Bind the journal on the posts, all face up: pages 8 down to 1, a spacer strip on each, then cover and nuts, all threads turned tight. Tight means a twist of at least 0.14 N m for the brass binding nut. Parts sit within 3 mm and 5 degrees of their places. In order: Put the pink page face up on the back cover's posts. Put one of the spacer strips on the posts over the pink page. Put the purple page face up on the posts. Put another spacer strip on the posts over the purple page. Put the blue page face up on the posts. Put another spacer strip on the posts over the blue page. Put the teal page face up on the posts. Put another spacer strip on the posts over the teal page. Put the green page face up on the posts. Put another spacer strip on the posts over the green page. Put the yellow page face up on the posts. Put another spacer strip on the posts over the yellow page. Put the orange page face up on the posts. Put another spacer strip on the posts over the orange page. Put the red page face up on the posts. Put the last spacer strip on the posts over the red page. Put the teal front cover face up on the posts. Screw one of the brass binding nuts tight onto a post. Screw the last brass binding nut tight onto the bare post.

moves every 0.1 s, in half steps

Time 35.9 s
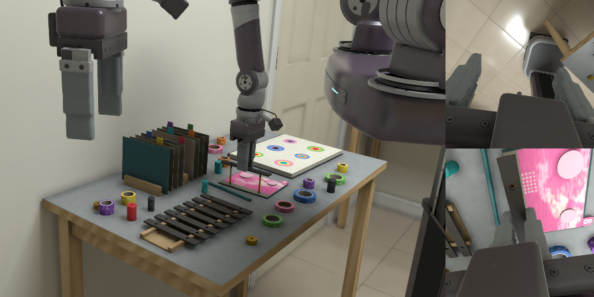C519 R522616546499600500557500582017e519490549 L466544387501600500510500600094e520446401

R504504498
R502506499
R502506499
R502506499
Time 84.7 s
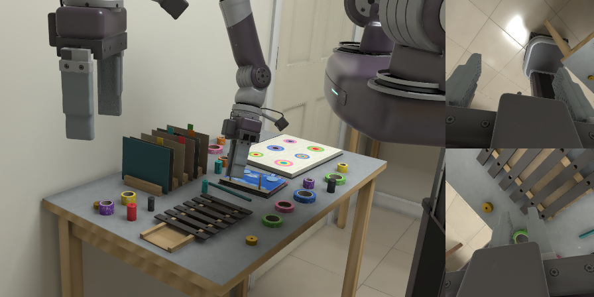C519 R512606503487593466472530591022e508485526 L466544386501600500510500600094e519445401

R451524475526538481500
R442524474524544489500
R436522472519546493500
R440520471515546495500
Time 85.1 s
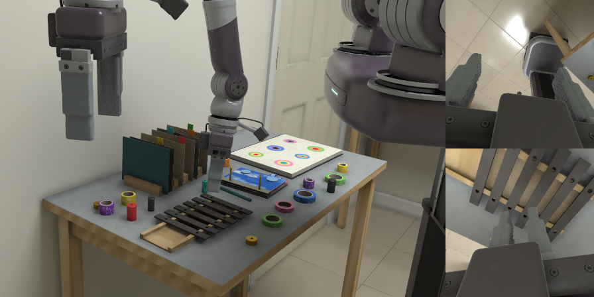C519 R499612497490598486506515599022e504486505 L466544386501600500510500600094e519445401

R446520470512546497500
R454522468510544498500
R461528468508544494500
R469532466505542491500
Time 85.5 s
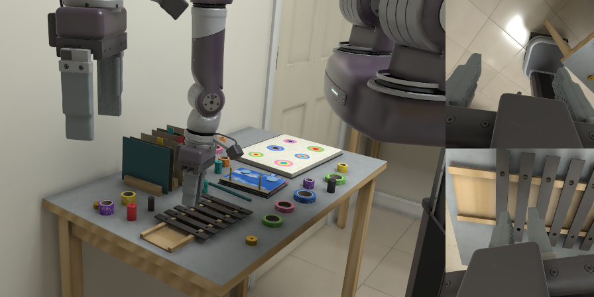C519 R488618489491600497540506592022e504492493 L466544386501600500510500600094e520445401

R478534466501540488500
R488530475501530488500
R496522486501520493500
hold
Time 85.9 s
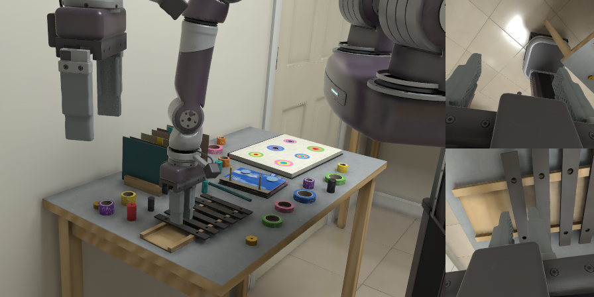C519 R485624483499600500560500580022e503500488 L465544386501600500510500600094e520445401

hold
hold
hold
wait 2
R502500504
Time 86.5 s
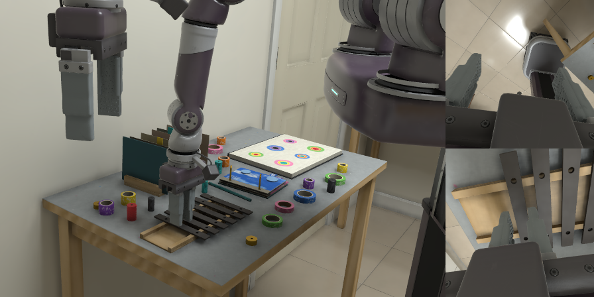C519 R485625483499600500561501579022e503500488 L466544386501600500510500600094e519445401

hold
R502500504
hold
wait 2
R501500502
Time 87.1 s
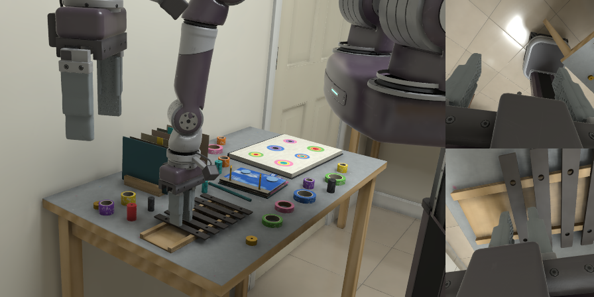C519 R485625484499600500561501579022e503500489 L466544386501600500510500600094e520445401

R501502502499502498500
R503506501
R503508501
R503510501
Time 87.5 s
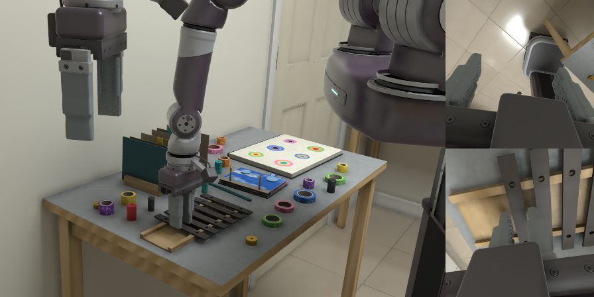C519 R485627484500600500562500579022e503502489 L466544386501600500510500600094e520445401

R501508502
R501506502
R503504501
R503502501
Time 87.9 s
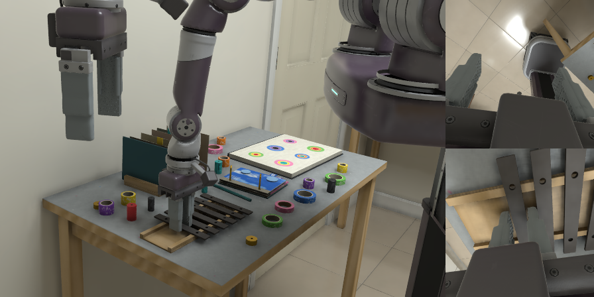C519 R485628484500600500562500579022e503503489 L466544386501600500510500600094e520445401

hold
hold
R503498501500500500478
hold
hold
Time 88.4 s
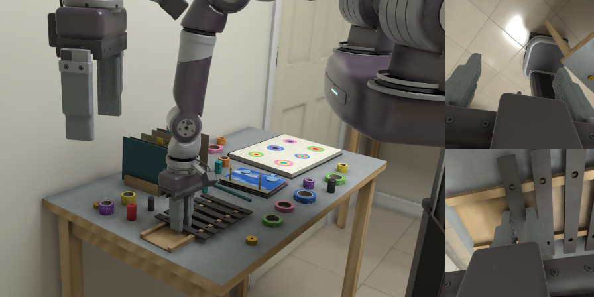C519 R485628484500600500562500579017e503504489 L466544386501600500510500600094e520445401

hold
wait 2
R503488507
R509476514501498502500
R522468532
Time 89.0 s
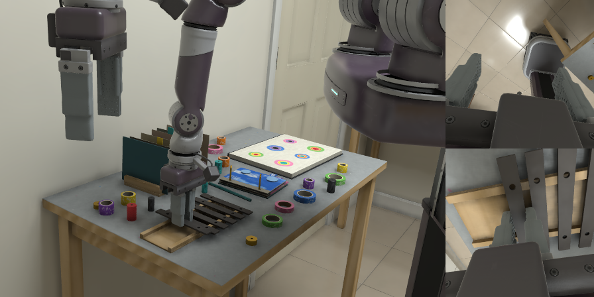C519 R486625486499600500561501579017e503501489 L465544386501600500510500600094e520445401

R534464555500498500500
R548462579499498498500
R559464598501496497500
R565470604e497466592 Le498504501
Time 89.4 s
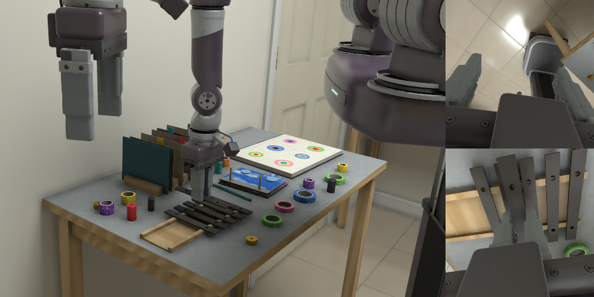C519 R496617504500600500559501581017e503492502 L466544386501600500510500600094e519445401

R568474607499498498500
R569478609500496500500
R566482608502496499500
R567488605504496498500
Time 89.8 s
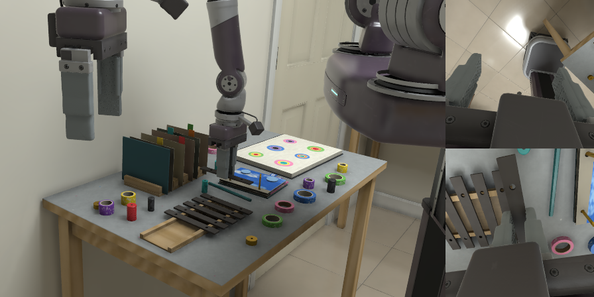C519 R510613527500600499557501582017e506487526 L466544386501600500510500600094e520446401

R564494603502496499500
R554502587
R543508568502498499500
R528512542502498499500
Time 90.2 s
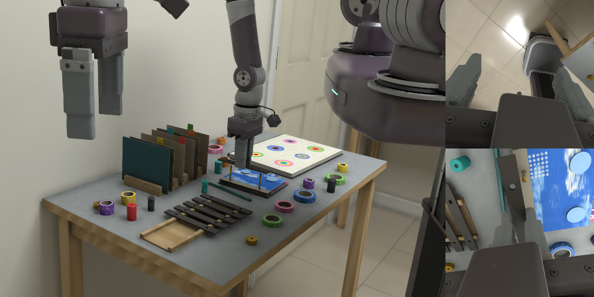C519 R521614545500600499555501583017e515487548 L466544387501600500510500600094e520446401

R515512522
R506506508
R503500501500498500500
hold
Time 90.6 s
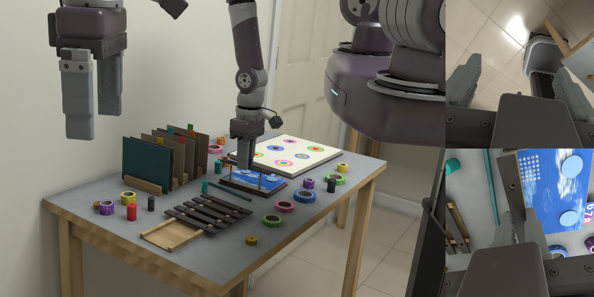C519 R522615547500600499554501584017e517489551 L465544387501600500510500600094e520446401

hold
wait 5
R501500497
R501502497500502500500
R504504498
